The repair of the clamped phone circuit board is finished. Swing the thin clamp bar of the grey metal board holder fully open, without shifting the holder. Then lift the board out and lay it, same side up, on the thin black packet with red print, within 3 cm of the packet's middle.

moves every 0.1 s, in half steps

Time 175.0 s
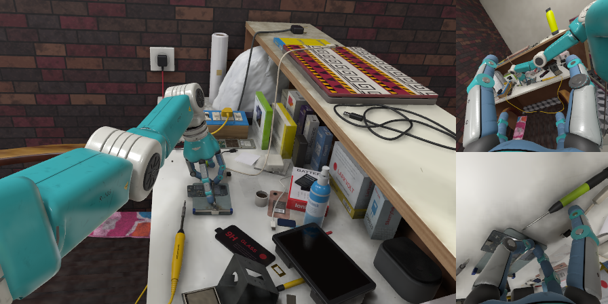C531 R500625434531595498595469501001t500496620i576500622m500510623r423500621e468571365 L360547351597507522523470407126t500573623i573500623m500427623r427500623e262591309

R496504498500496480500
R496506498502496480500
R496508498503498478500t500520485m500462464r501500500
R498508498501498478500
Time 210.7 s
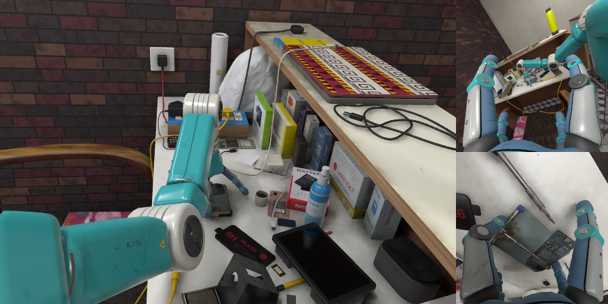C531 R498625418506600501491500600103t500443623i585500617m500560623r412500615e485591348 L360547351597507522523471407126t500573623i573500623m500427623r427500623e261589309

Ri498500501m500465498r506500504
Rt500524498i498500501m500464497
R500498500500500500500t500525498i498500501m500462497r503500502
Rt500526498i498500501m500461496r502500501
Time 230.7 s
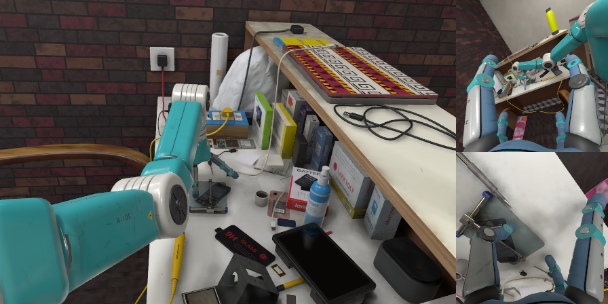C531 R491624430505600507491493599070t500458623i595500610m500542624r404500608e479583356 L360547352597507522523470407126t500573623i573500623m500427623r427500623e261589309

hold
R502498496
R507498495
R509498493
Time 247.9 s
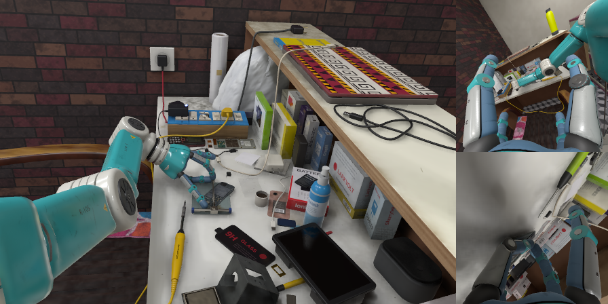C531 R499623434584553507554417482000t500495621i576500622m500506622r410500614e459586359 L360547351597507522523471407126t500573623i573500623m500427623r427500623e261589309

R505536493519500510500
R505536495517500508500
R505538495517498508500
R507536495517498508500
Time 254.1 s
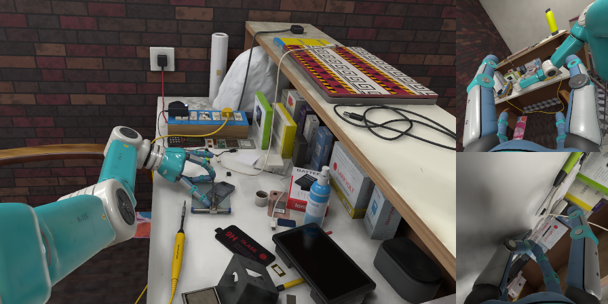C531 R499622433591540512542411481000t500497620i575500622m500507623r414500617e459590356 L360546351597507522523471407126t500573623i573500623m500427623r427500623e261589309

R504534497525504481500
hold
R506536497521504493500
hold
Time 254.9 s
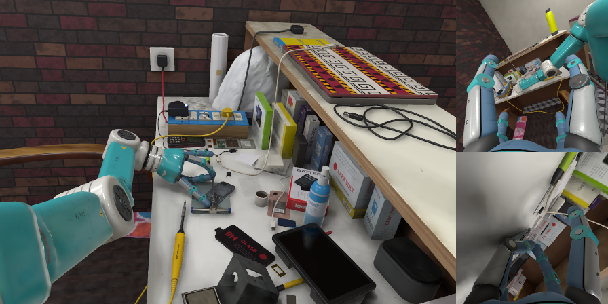C531 R499622433592538511539411479000t500497620i575500622m500508623r414500617e458589357 L360546350597507522523471407126t500573623i573500623m500427623r427500623e261589309

R496536498522510501500
R492536497524510503500
R490536497526510505500
R490536497528512503500
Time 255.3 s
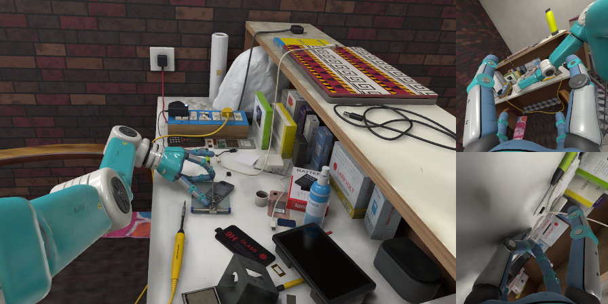C531 R499622433591540508541412478000t500496621i575500622m500506622r415500618e457586359 L360546351597507522523471407126t500573623i573500623m500427623r427500623e261589309

R490536497530514502500
R492538499532514502500t500525479m500472472
R494540497532514502500t500527478m500477477
R494540497532510504500
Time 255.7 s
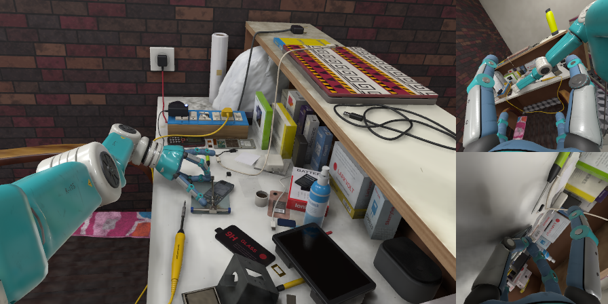C531 R498621433592539504539412473000t500491623i575500622m500498617r417500619e453578363 L360546351597507522523471407126t500573623i573500623m500427623r427500623e261589309

Rm500478477
Rr498500499
hold
R502504502500500500500
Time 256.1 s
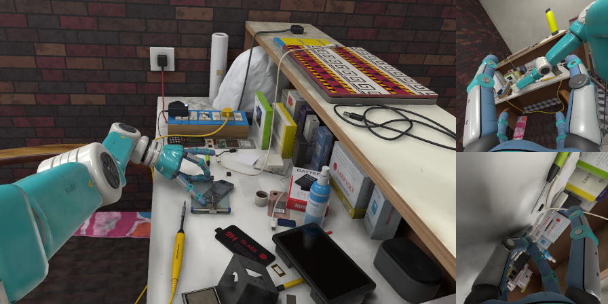C531 R498622433591541503540412475000t500491623i575500622m500498617r417500619e453578363 L360547351597507522523471407126t500573623i573500623m500427623r427500623e261589309

R504504502
hold
Rm500476475
Rt500524479m500477475
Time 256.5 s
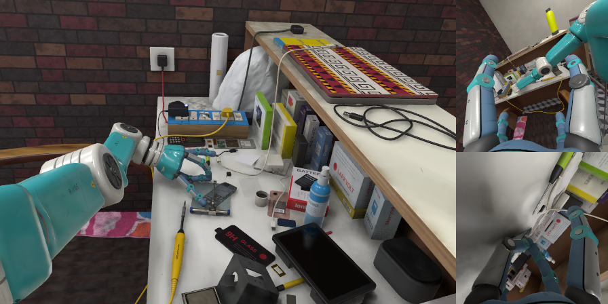C531 R499622434592540503540412475000t500493622i575500622m500499617r415500618e453578363 L360546351597507522523471407126t500573623i573500623m500427623r427500623e261589309

R500498502502500502500t500522480i501500499m500478476r499500499
R500496500495498507500t500514488i508500496m500488487r499500499
R500492498489498511500t500499498i514500492m500506501r495500496
R502490496485498510500t500490502i518500489m500517506r489500492
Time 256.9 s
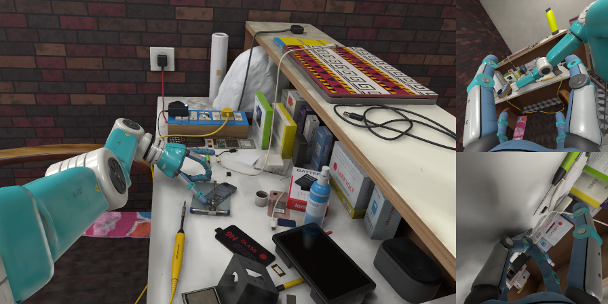C531 R499621434589545501545413481000t500492621i584500618m500501616r416500618e455580362 L360547352597507522523470407126t500573623i573500623m500427623r427500623e261589309

R500486498484498514500t500490503m500517507
R502490496489496521500t500493503i509500493m500513506
R506494497495496528500t500498501m500505502r496500497
R507496495494498530500t500501500i502500498m500501501r497500497
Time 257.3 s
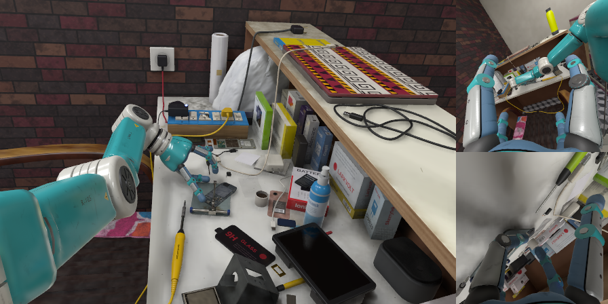C531 R499620433580560500559420489018t500484623i594500610m500516623r407500611e459582361 L360547352597507522523470407126t500573623i573500623m500427623r427500623e261589309

R504494499494498530500i503500497m500499501r497500497
R506496499496498530500t500502500i503500497r497500497
R506496497496498530500
R504496497496498530500m500499500
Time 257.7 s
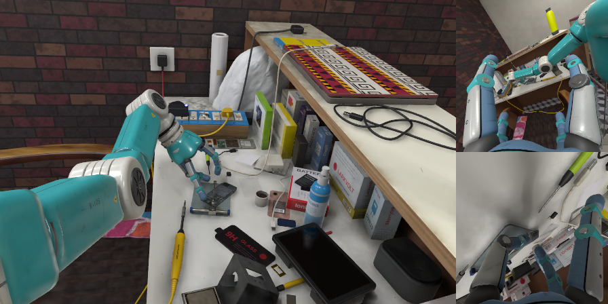C531 R500620433565576499576435493016t500486623i594500610m500515624r404500609e463581361 L360547352597507522523470407126t500573623i573500623m500427623r427500623e261589309

R506496499496498532500i502500498m500499500
R506498499498498534500
R506500497500500536500t500501500m500498500
R506502497502500536500
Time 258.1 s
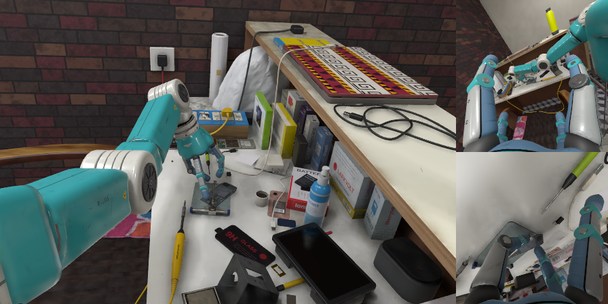C531 R501621433543590498590457494014t500486623i594500611m500514624r404500608e467577362 L360547352597507522523470407126t500573623i573500623m500427623r427500623e261589309

R506502497503500539500
R508504497503500539500i502500498
R506502499502500532500
R502500498500500518500
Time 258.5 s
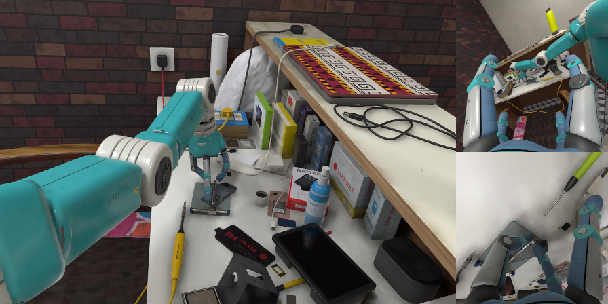C531 R501622433519598500598481494012t500487623i593500611m500513623r404500608e472572363 L360547352597507522523470407126t500573623i573500623m500427623r427500623e261589309

Ri502500498
R500498498
hold
Ri502500498
hold
R502498498i504500496
R506498499500504500500
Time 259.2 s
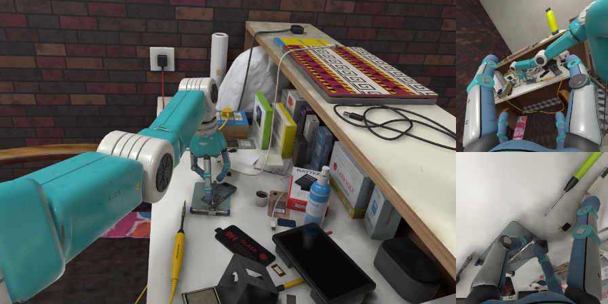C531 R501622433518598499598482494012t500487623i591500613m500513623r404500608e473571363 L360547352597507522523470407126t500573623i573500623m500427623r427500623e261589309

R508500499
R506502499
R502506498502502500500
R500506500
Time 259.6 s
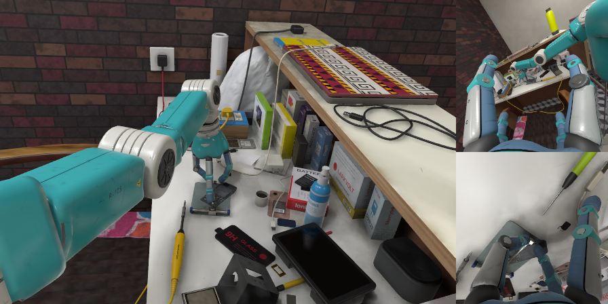C531 R502623433518598499598482492012t500487623i592500612m500513623r404500608e473570364 L360547352597507522523470407126t500573623i573500623m500427623r427500623e261589309

R500506500500500500500
hold
hold
hold
R500500498t500505500m500494500
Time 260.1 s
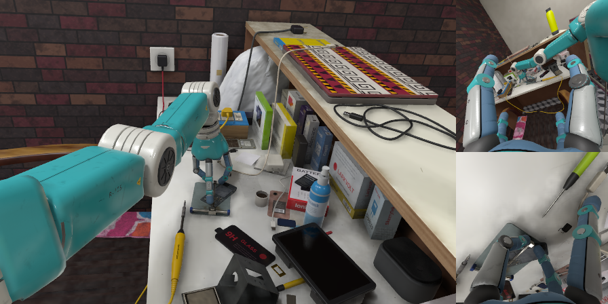C531 R502624434518598499598482492012t500487623i592500612m500513623r404500608e473569364 L360547352597507522523470407126t500573623i573500623m500427623r427500623e261589309

R500502498
R500502498498500500500t500505500m500494500
Rt500501500m500497499
R502502498t500510494i503500497m500482489r502500502
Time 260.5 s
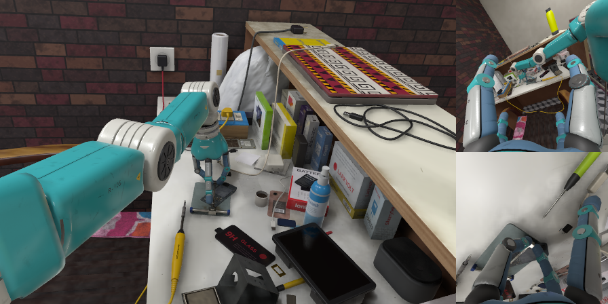C531 R502624434518598499598482492005t500491624i592500612m500510625r404500608e473567365 L360547351597507522523470407126t500573623i573500623m500427623r427500623e261589309

Rt500520485i501500499m500469474r504500504
Rt500527477i498500502m500462462r505500504
Rt500526479i496500503m500463464r505500504
Ri496500503r505500504
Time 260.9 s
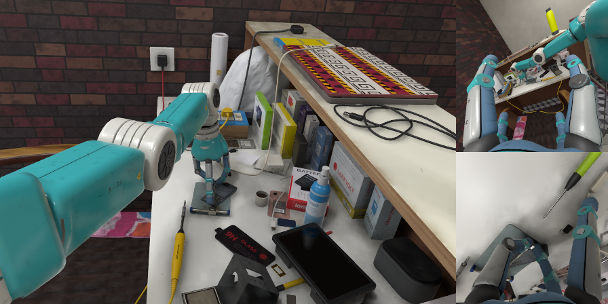C531 R502625434518598499598482492001t500493621i589500614m500508623r409500612e473566365 L360547352597507522523470407126t500573623i573500623m500427623r427500623e261589309

Rt500524481i496500503m500463464r505500504
Ri496500502r506500504
hold
Ri498500501r505500503
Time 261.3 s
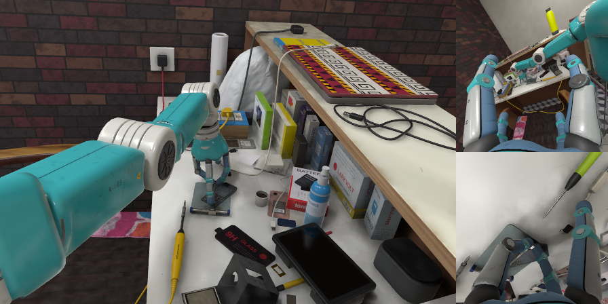C531 R502625434518598499598482492001t500493622i584500618m500508623r415500617e473566365 L360547352597507522523470407126t500573623i573500623m500427623r427500623e261589309

Ri495500503r506500503
hold
Rm500463463r506500503
Rr506500503
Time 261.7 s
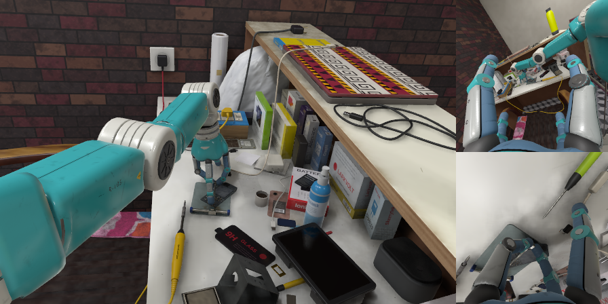C531 R502625434518598498598482492001t500493622i580500620m500508623r419500619e473566365 L360547352597507522523470407126t500573623i573500623m500427623r427500623e261589309

hold
hold
R498500498500498498500
R496500500500496498500
R494500499500496498500
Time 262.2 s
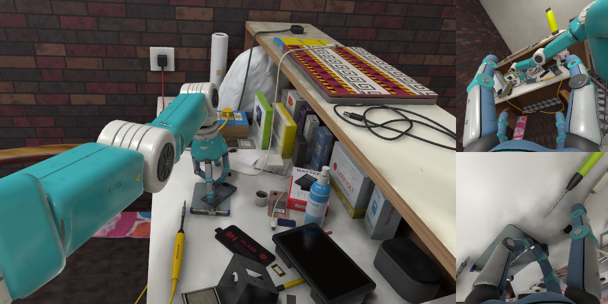C531 R502625433519598498598481493001t500494621i579500621m500508623r420500620e473567364 L360547352597507522523470407126t500573623i573500623m500427623r427500623e261589309

R494500501500496498500
R494500501498496498500
R494500501500496498500
R494500501500496498500
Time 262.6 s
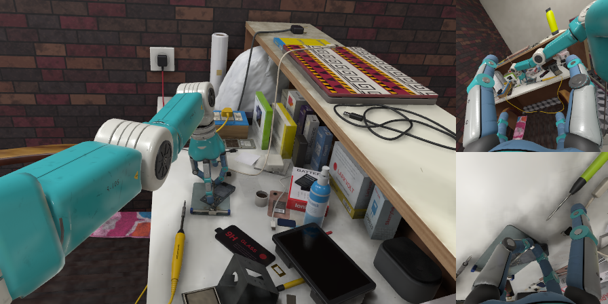C531 R501625434521598498598479496001t500494621i579500621m500508623r422500621e472568365 L360547352597507522523470407126t500573623i573500623m500427623r427500623e261589309

R494500499500494498500
R494502501499496492500
R496502501499496488500
R496502500500496486500t500522483r503500501
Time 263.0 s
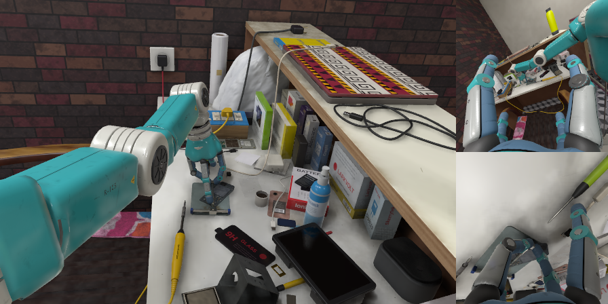C531 R500625434526597498597474499001t500494621i579500621m500508623r422500621e470570364 L360547351597507522523470407126t500573623i573500623m500427623r427500623e261589309

R496504500500498486500
R496504500500498486500
R496504500500498486500
R496506500500498486500t500521484m500461461
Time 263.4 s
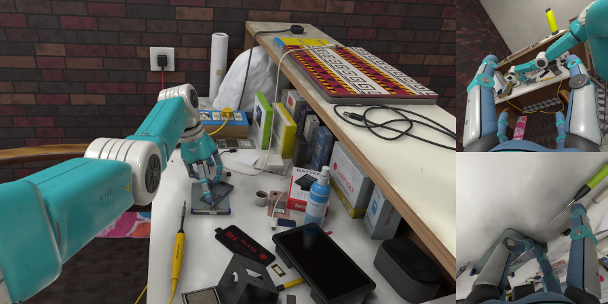C531 R500625434536593498593464500001t500495620i579500621m500509624r424500621e468574363 L360547351597507522523470407126t500573623i573500623m500427623r427500623e261589309

R498506498500498484500
R498508498500498482500t500520486
R498508498502500482500
R498510498502500484500t500518487m500460459
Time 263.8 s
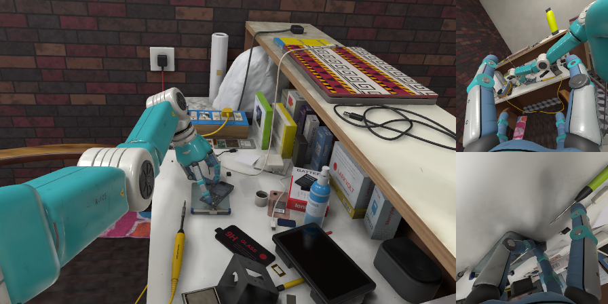C531 R499625434548588499588452501000t500496620i579500621m500510624r423500621e466577362 L360547351597507522523471407126t500573623i573500623m500427623r427500623e261589309

R498512498500498484500
R498512498500498482500
R496512498502500484500t500516489m500459457
hold
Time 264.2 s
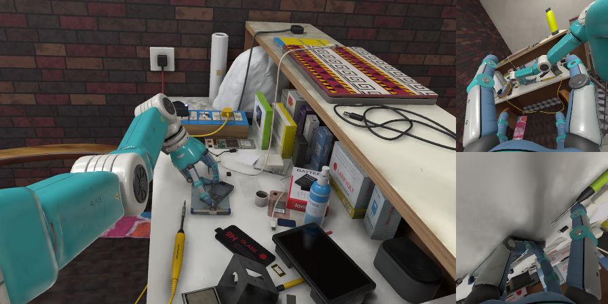C531 R499626434558581499581442501000t500498618i579500621m500511625r421500620e463579362 L360547351597507522523471407126t500573623i573500623m500427623r427500623e261589309

R500510498502500498500t500514491r503500502
hold
R500508498500500500500t500513492m500458456
hold
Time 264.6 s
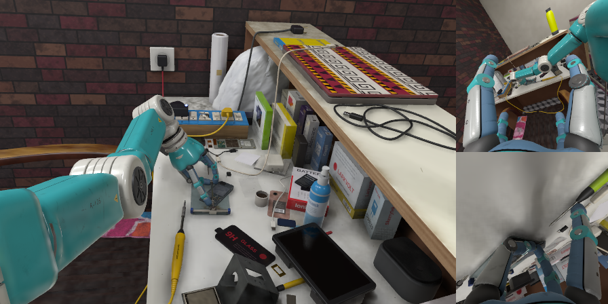C531 R499626434559580500580441501000t500499618i579500621m500511625r420500620e463580362 L360547351597507522523471407126t500573623i573500623m500427623r427500623e261589309

hold
R502512496506500497500t500512492m500457454r505500502
R503516494513500496500
R503520492517500494500t500511494
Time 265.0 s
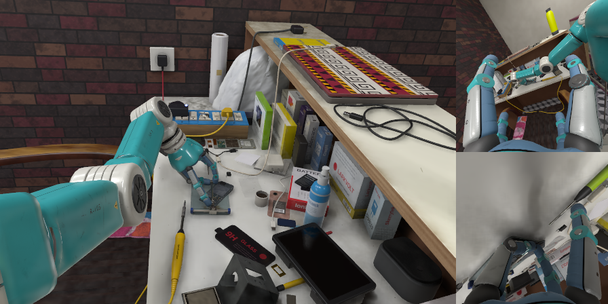C531 R499626434561579503579439499000t500498619i579500621m500511625r419500619e464584360 L360547351597507522523471407126t500573623i573500623m500427623r427500623e261589309

R503524492517500494500t500519484m500459461r505500503
R503530490519500494500r504500502
R503536488521500497500m500461463
R505542489520502498500m500467469r505500503
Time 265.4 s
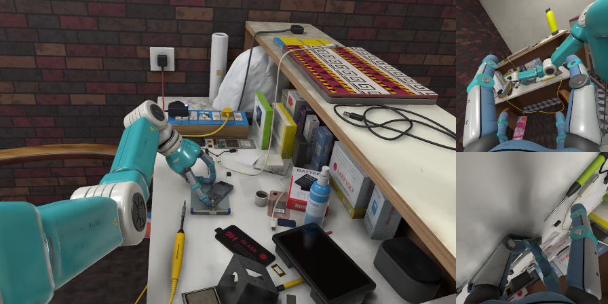C531 R499624433566574509575434494000t500495621i579500621m500505622r418500618e464589356 L360547351597507522523471407126t500573623i573500623m500427623r427500623e261589309

R505544489524502499500m500467468r503500502
R505546489t500523481m500466467
R507548489520502502500
hold
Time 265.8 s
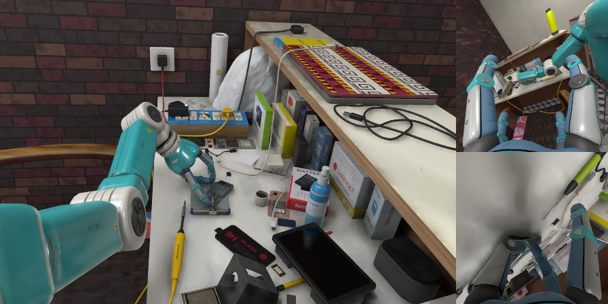C531 R499624433568572511573432493000t500495621i579500621m500505622r418500618e464590356 L360547351597507522523470407126t500573623i573500623m500427623r427500623e261589309

R507548489
R507548489522502503500
R505546491523502495500
R505544491524504487500
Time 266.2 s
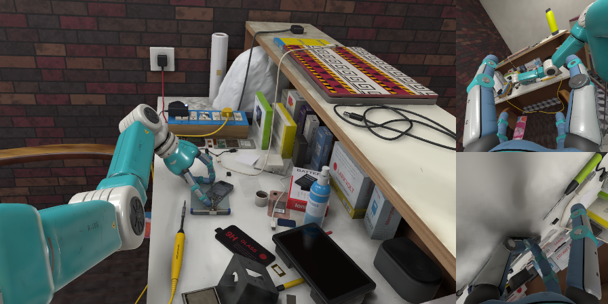C531 R499624433572569510570429493000t500495621i579500621m500505622r418500618e463590356 L360547351597507522523471407126t500573623i573500623m500427623r427500623e261589309

R505542493526504483500
R503542492527506481500
R505540495526506483500
R505540495528504485500
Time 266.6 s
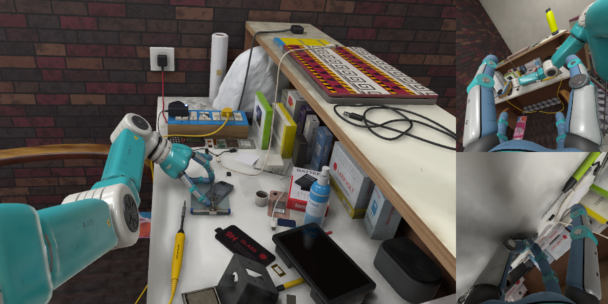C531 R499624433581557510558419489000t500495621i579500621m500505623r418500618e461590356 L360547351597507522523471407126t500573623i573500623m500427623r427500623e261589309

R502536496530504486500
R504536497530506486500m500466465r504500502
R504536499532506488500
R502536498533504490500
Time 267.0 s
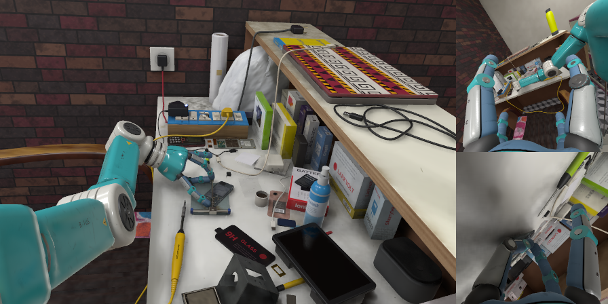C531 R499623433587548512549414484000t500495621i579500621m500505623r417500618e460591356 L360546351597507522523471407126t500573623i573500623m500427623r427500623e261589309

R502538500533504490500
R502538502535504492500r503500502
R502534502541506493500
R502532502547506496500
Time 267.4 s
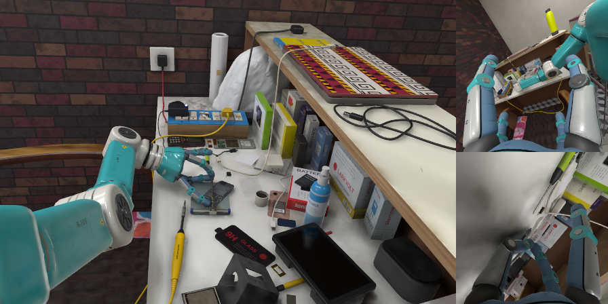C531 R499621433591540513542412477000t500495621i579500621m500505623r417500617e459591356 L360546350597507522523471407126t500573623i573500623m500427623r427500623e261589309

R501536504542504499500
R503506504500500500500
R503506506
hold
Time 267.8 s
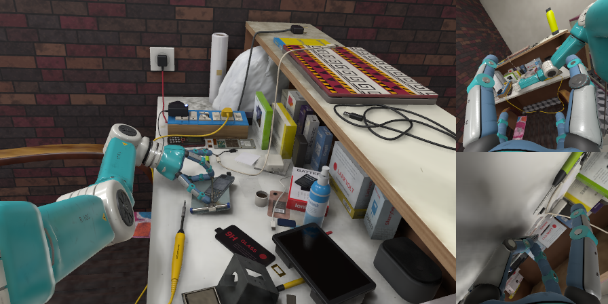C531 R499621433591541510542411484000t500494622i579500621m500504622r417500618e458590357 L360547352597507522523470407126t500573623i573500623m500427623r427500623e261589309

Rt500524480r504500503
hold
hold
R504510500514500498500r506500503
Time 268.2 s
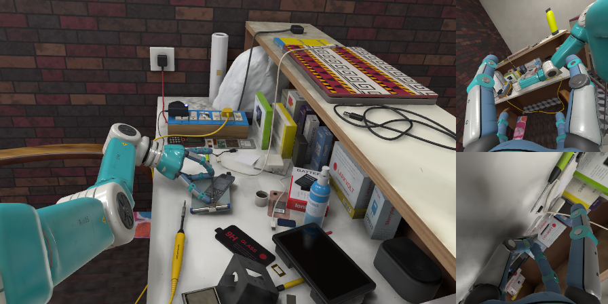C531 R499620433591541511542411481000t500494622i579500621m500504622r417500618e459591356 L360546351597507522523471407126t500573623i573500623m500427623r427500623e261589309

R504512500516500498500
R504516502516500498500
R504518502518500498500
R502518502518502498500
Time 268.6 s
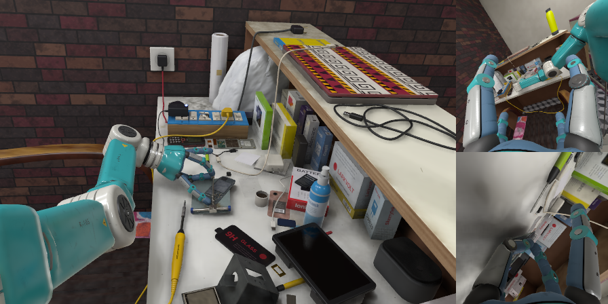C531 R499621433591540512542412479000t500495621i579500621m500504623r417500618e459591355 L360546351597507522523471407126t500573623i573500623m500427623r427500623e261589309

R502520500520502498500
R500522500520502498500
R500524500520502498500
R500526500522502499500
